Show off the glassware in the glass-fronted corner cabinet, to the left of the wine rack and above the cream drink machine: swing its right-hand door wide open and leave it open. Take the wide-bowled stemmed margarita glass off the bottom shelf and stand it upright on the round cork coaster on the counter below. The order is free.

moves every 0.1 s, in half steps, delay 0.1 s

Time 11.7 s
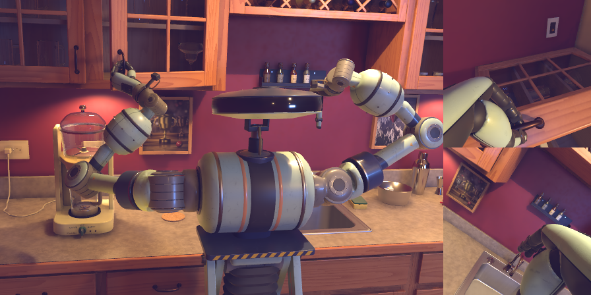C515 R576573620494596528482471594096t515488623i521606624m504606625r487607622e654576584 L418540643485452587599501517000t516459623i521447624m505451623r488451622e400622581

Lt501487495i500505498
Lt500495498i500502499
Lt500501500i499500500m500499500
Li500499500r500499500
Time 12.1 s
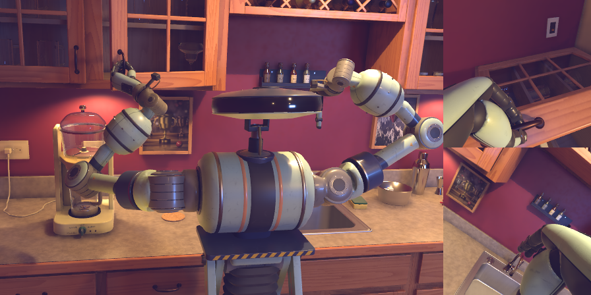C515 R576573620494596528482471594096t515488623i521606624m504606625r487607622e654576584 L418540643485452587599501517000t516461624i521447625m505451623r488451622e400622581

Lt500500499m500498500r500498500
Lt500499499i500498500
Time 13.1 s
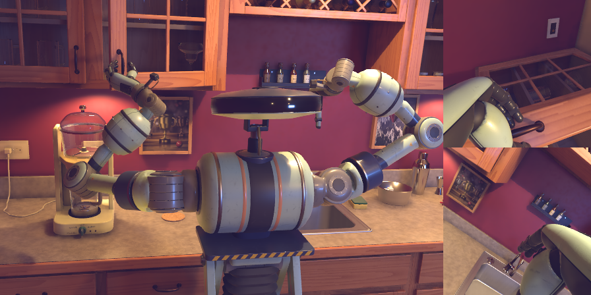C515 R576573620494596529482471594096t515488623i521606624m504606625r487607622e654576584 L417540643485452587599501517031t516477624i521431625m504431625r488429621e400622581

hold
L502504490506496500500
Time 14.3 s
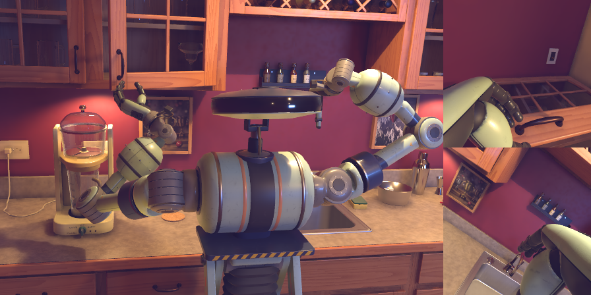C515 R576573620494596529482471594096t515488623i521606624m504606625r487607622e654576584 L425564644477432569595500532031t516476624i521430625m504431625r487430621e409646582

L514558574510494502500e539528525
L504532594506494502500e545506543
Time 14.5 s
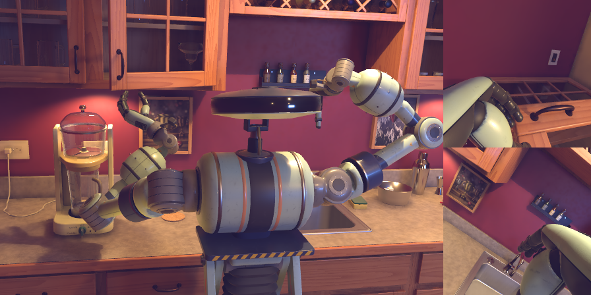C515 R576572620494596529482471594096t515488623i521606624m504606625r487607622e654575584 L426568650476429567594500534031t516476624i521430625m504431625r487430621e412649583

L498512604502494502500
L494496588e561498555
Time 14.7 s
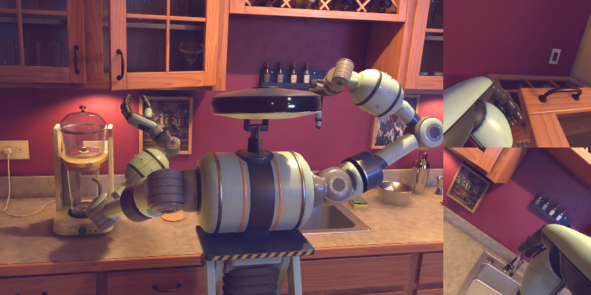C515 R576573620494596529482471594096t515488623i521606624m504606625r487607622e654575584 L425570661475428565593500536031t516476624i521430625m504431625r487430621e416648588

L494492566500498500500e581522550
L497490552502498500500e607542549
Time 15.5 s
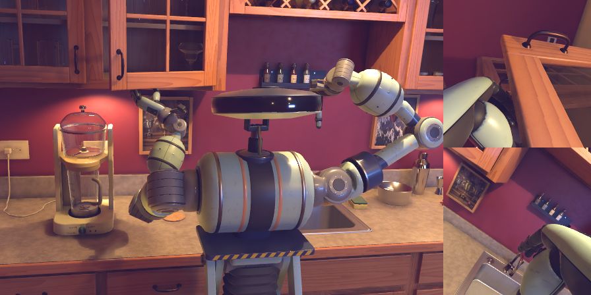C515 R575573620494596528482471594096t515488623i521606624m504606625r487607622e654576584 L433557679478428566595500531029t512475624i521430625m504431625r487430621e444650604

L577478454502510500500t503502501
L583484450500508500500t504502501
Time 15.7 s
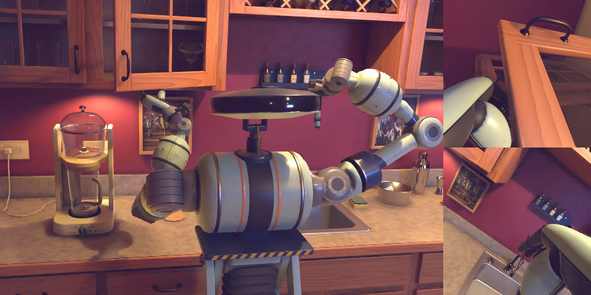C515 R575573620495596528482471594096t515488623i521606624m504606625r487607622e654575584 L441556675481428567596500528030t513476624i521430625m504431625r487430621e448651604

L579488452500508500500
L575490454502508498500e532504505
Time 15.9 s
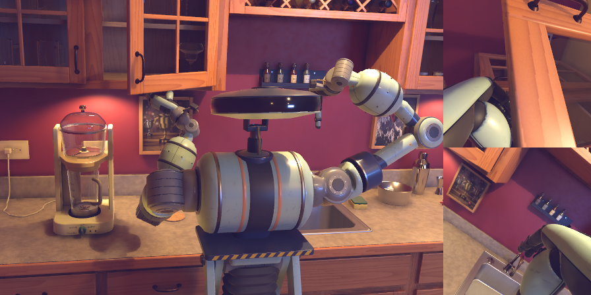C515 R576573620494596529482471594096t515488623i521606624m504606625r487607622e654575584 L449555670484428567597501525031t515476624i521430625m504431625r487430621e451653604

L573494456500508498500t503501500
L571498460500510498500t501500500
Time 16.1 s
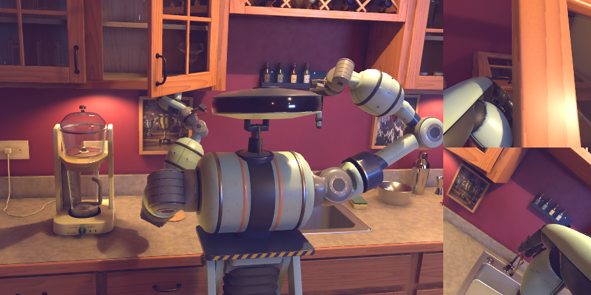C515 R576572620494596529482471594096t515488623i521606624m504606625r487607622e654575584 L455555667484428568597500523031t516477625i521430625m504431625r487430621e454654604

L571498460500512500500t499500500
L573496462500514500500e524502503
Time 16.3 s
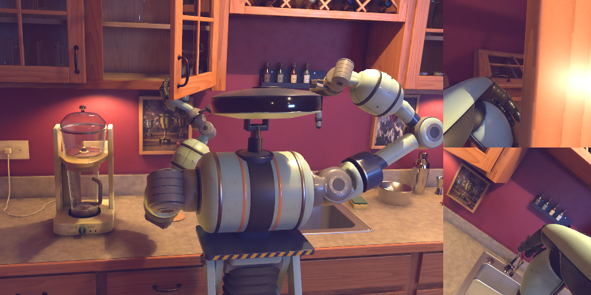C515 R576573620494596529482471594096t515488623i521606624m504606625r487607622e654575584 L462555663487428568598500518031t516477624i521430625m504431625r487430621e459655604

L573498464500514500500e506488508
L569498468500516500500e506490508
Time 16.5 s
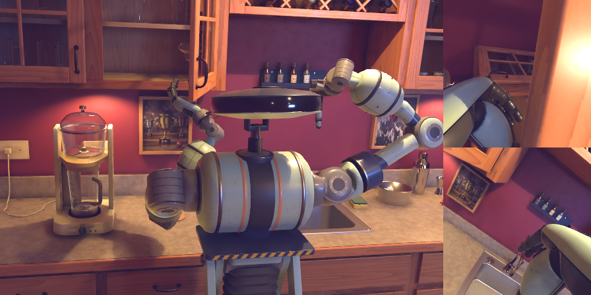C515 R576573620494596529482471594096t515488623i521606624m504606625r487607622e654575584 L472555659492428569599500512031t515477624i521430625m504431625r487430621e460655605

L567498468500518500500e506490508
L569498470500520500500e496480510
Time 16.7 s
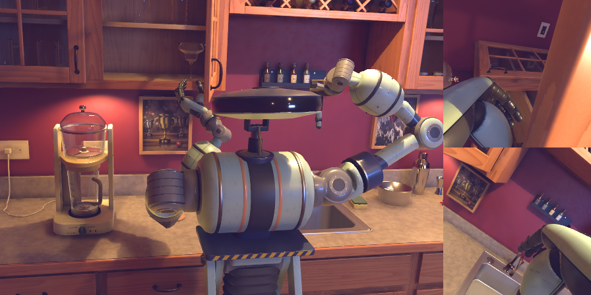C515 R576573620494596529482471594096t515488623i521606624m504606625r487607622e654576584 L477555657495428570600500507031t515477624i521430625m504431625r487430621e461654606

L567498474502518500500e494478510
L559496479502516500500e494478510
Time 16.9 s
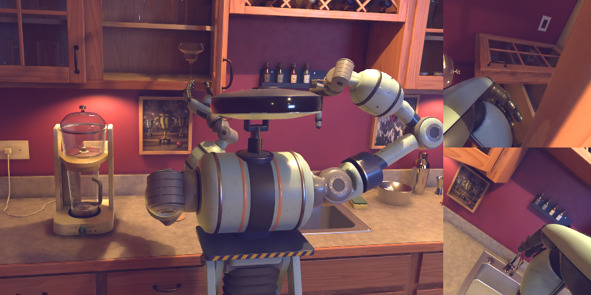C515 R576572620494596529482471594096t515488623i521606624m504606625r487607622e654575584 L484555655500428569600499500031t515476624i521430625m504431625r487430621e461651607

L552498485500516502500e494480510
L546496489500514502500e498484508
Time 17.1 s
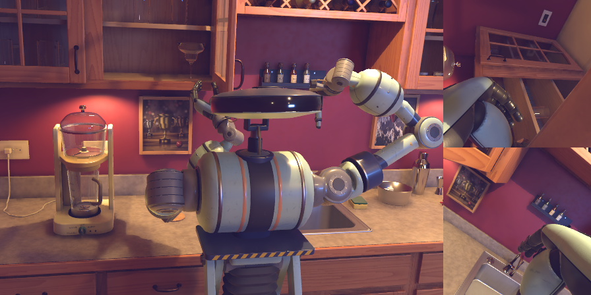C515 R576573620494596529482471594096t515488623i521606624m504606625r487607622e654575584 L491555653505428569600500493031t515476624i521430625m504431625r487430621e461649608

L544498493500514500500e498484508
L538498495500512500500e492478510
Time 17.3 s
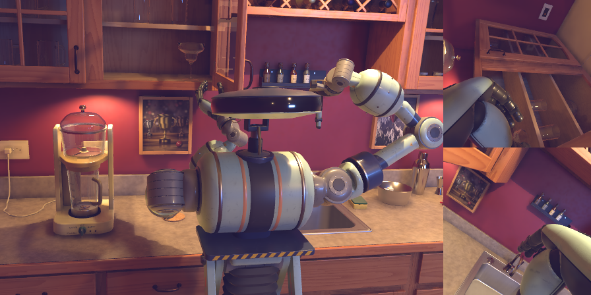C515 R576573620494596529482471594096t515488623i521606624m504606625r487607622e654575584 L495555653507428569599500489031t515476624i521430625m504431625r487430621e462647609

L530498495500510500500e492486506
L518498496e496496502
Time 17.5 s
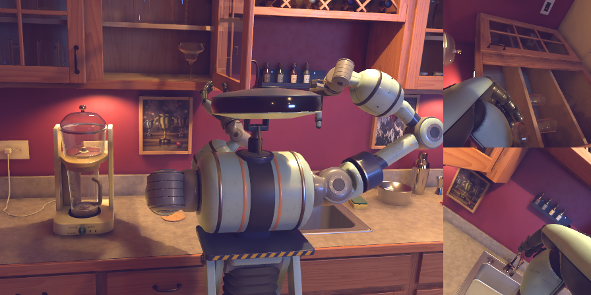C515 R576573620494596529482471594096t515488623i521606624m504606625r487607622e654576584 L498555653510428569599500485031t515476624i521430625m504431625r487430621e462645610

hold
hold
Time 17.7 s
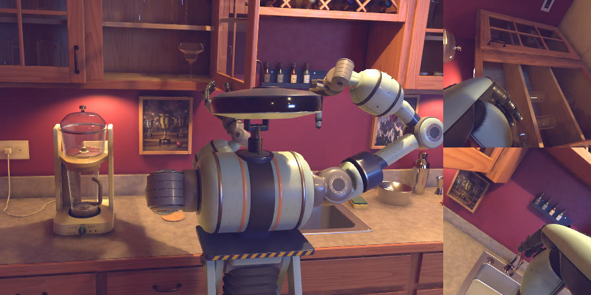C515 R576573620494596529482471594096t515488623i521606624m504606625r487607622e654576584 L499555653510428569599500485031t515476624i521430625m504431625r487430621e462644610

hold
hold
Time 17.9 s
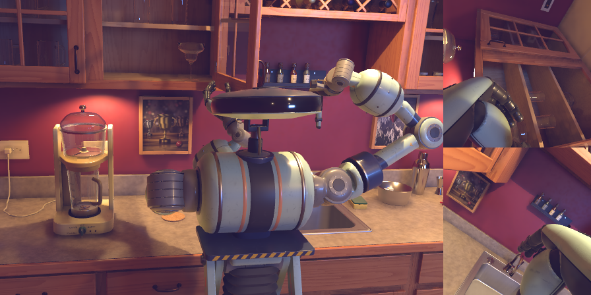C515 R576573620494596529482471594096t515488623i521606624m504606625r487607622e654576584 L499555653510428569599500485031t515476624i521430625m504431625r487430621e462644610

L484494502492504502500t500502500i500498500m500498500r500498500
L464488507482508506500t500505500i500495500m500494500r500495500
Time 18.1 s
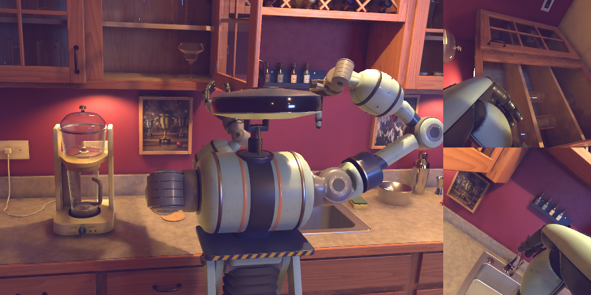C515 R576573620494596529482471594096t515488623i521606624m504606625r487607622e654576584 L498555654511429570599500484032t515477624i521430625m504430625r487429621e461644610

L442484513474512507500t500508500i500491500m500491500r500492500
L428480518468516509500t500510500i500490500m500490500r500490500e432490492
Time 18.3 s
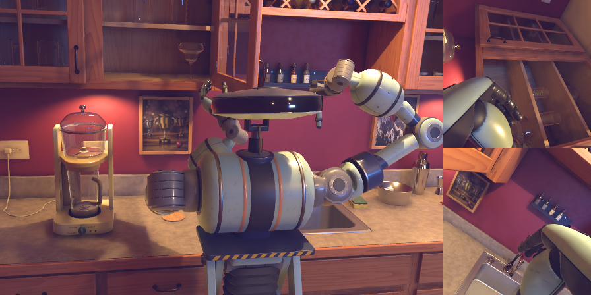C515 R576573620494596529482471594096t515488623i521606624m504606625r487607622e654576584 L492554656516437576598501480041t515481624i521425625m504425625r487425621e457644610

L417476526462518511500t500511500i500489500m500489500r500489500e418476492
L409470534458522515500t500512500i500489500m500489500r500489500e412464490
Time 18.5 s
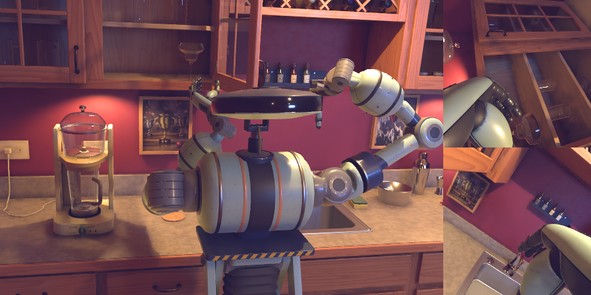C515 R576573620494596529482471594096t515488623i521606624m504606625r487607622e654576584 L482551660526451583596502471058t515489625i521417625m504416625r487416622e449641609

L409466544456524517500t500510500i500491500m500491500r500491500e410456486
L411464550456526519500e412446484
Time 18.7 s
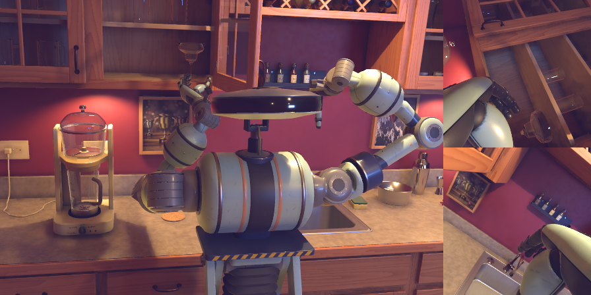C515 R576573620494596529482471594096t515488623i521606624m504606625r487607622e654576584 L475550664534463586593502464068t515495625i521412625m504411625r487411622e441636608

L415460558457526521500e418436482
L419460562459528523500
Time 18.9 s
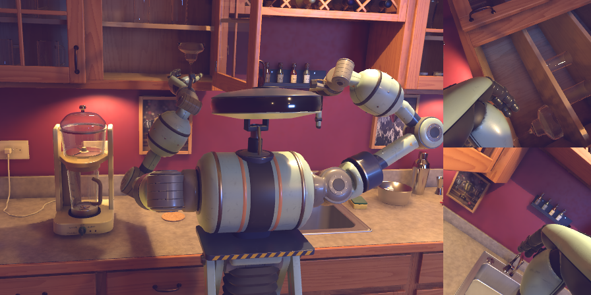C515 R576573620494596529482471594096t515488623i521606624m504606625r487607622e654576584 L465546672547483587588503453073t515497625i521410625m504410625r487409622e432629607

L422456566461528523500
L428458566463528523500
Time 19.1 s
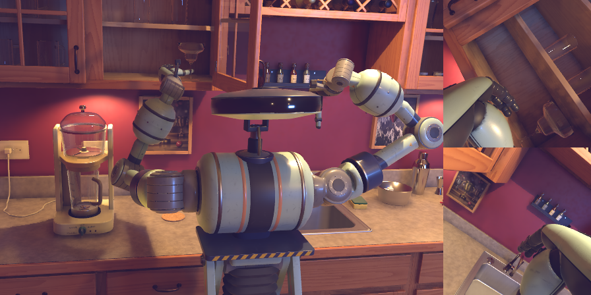C515 R576572620494596529482471594096t515488623i521606624m504606625r487607622e654576584 L458542679557499582582503443073t515497625i521410625m504409625r487409621e426620605

L437462561468526519500
L445466555472522517500
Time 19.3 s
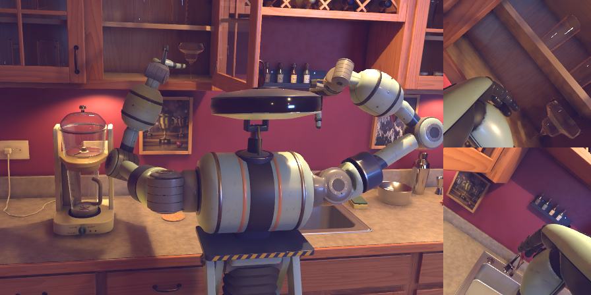C515 R576573620494596529482471594096t515488623i521606624m504606625r487607622e654576584 L453539684563510577577503437073t515497625i521410625m504409625r487409621e423611604

L459474543478516513500
L469482531484512512500
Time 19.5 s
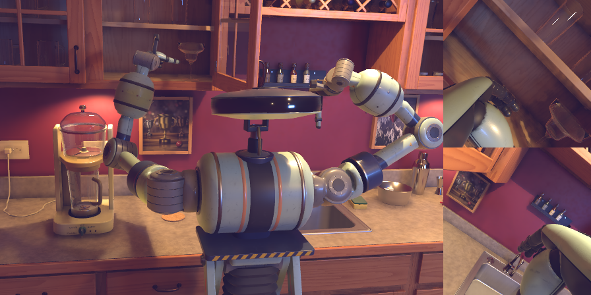C515 R576573620494596529482471594096t515488623i521606624m504606625r487607622e654576584 L448536689568521570572501430073t515497625i521410625m504409625r487409621e423603604

L486490516
L496496504
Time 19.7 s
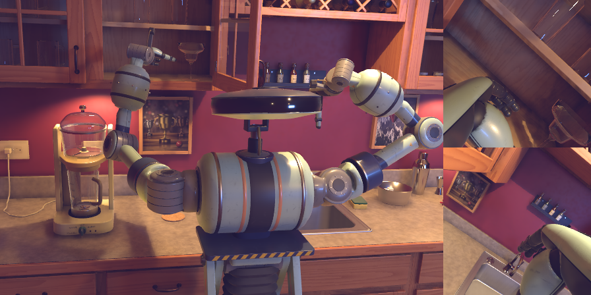C515 R576573620494596529482471594096t515488623i521606624m504606625r487607622e654576584 L447536691569524568570500429073t515497625i521410625m504409625r487409621e424599603

hold
hold
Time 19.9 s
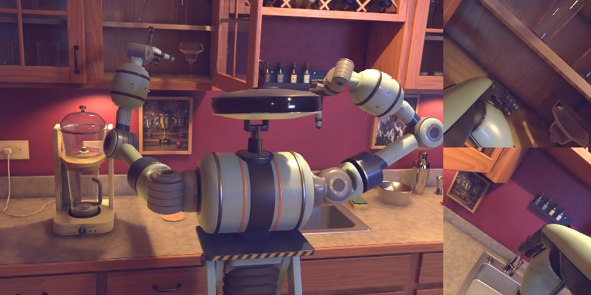C515 R576573620494596529482471594096t515488623i521606624m504606625r487607622e654576584 L447536691568524569571500429073t515497625i521410625m504409625r487409621e424599603

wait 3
L502500496
hold
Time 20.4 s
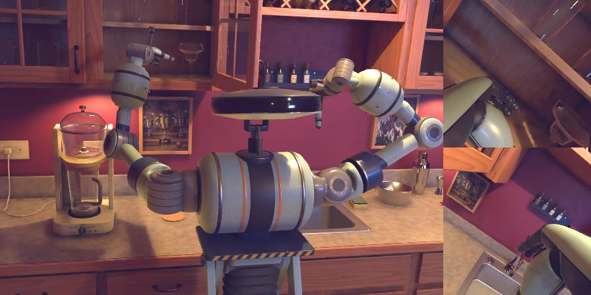C515 R576573620494596529482471594096t515488623i521606624m504606625r487607622e654576584 L447536691568524569571500429073t515497625i521410625m504409625r487409621e424599603

hold
hold
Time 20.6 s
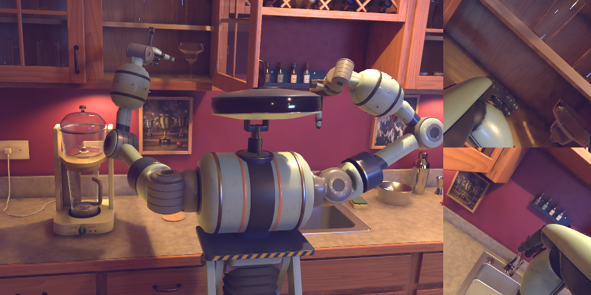C515 R576573620494596529482471594096t515488623i521606624m504606625r487607622e654576584 L447536691568524569571500429073t515497625i521410625m504409625r487409621e424599603

L510498508498496500500
L521500525498492500500
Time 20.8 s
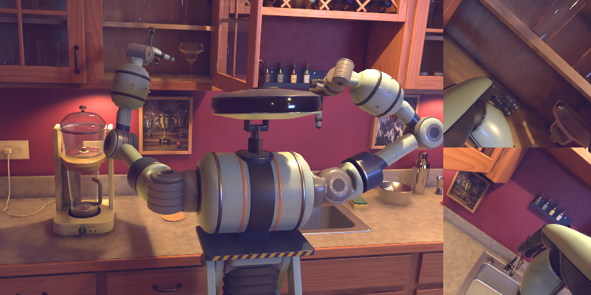C515 R576573620494596529482471594096t515488623i521606624m504606625r487607622e654576584 L447536692568524570572500430073t515497625i521410625m504409625r487409621e424599604

L535502541500488500500
L539504549502486500500
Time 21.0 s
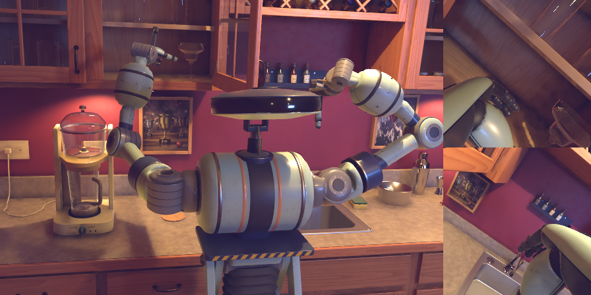C515 R576572620494596529482471594096t515488623i521606624m504606625r487607622e654576584 L450536697565524572574500433073t515498625i521410625m504409625r487409621e428598606

L541502553500486500500
L537500549500486500500
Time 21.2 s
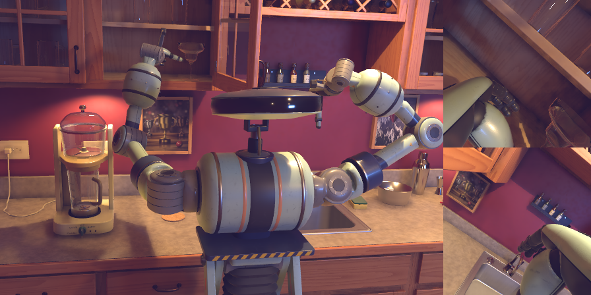C515 R576573620494596529482471594096t515488623i521606624m504606625r487607622e654576584 L454537703561524575578500437073t515498625i521410625m504409625r487409621e432596608

L531500539502488500500
L525502527502490500500
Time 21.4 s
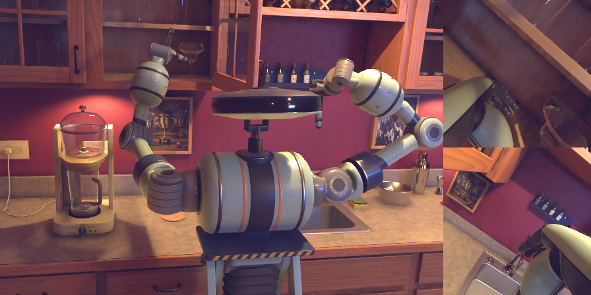C515 R576573620494596529482471594096t515488623i521606624m504606625r487607622e654576584 L458537708558524578580500440073t515498625i521410625m504409625r487409621e437594609

L514500510500494500500
L506498500
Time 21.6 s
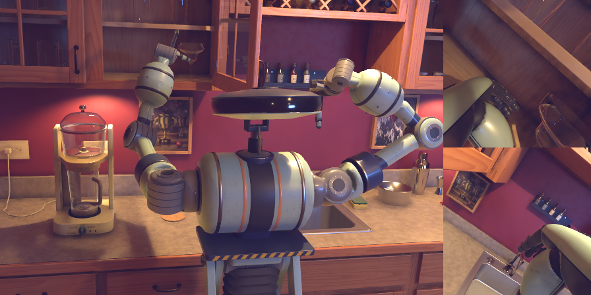C515 R576573620494596529482471594096t515488623i521606624m504606625r487607622e654576584 L459537710556525579582500442073t515498625i521410625m504409625r487409621e439593610

hold
hold
